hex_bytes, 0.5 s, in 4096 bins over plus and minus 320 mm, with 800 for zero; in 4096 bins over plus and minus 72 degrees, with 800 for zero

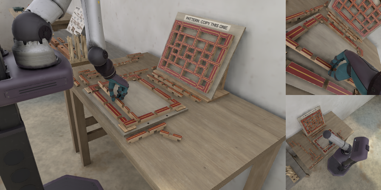R -107 518 859, -13 99 -9, 83 15 53, 9, tips 16 32 125, 23 56 126, 7 56 125, -10 43 56, -22 42 50. Base. Camera 1377, 1 50 87, 100 -3 0

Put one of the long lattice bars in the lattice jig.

80581980D77280D7FFFE8800800800800800800800800800800800800800800800800800800
